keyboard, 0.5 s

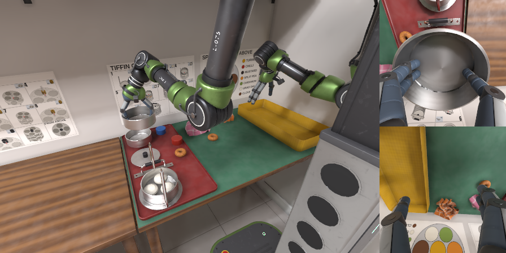R 354 336 858, -7 98 16, -84 3 -55, 126, tips 0 -75 146, 12 74 147, -12 74 147. L -236 348 690, -1 100 0, -96 -1 -27, 82, tips 0 48 147, 12 -51 147, -12 -51 147. Base. Camera 570, -2 50 87, 100 4 0

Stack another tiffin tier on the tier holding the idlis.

L> d41 r11 s83 q15 z44 thumb 0 -1 0 index 0 0 -1
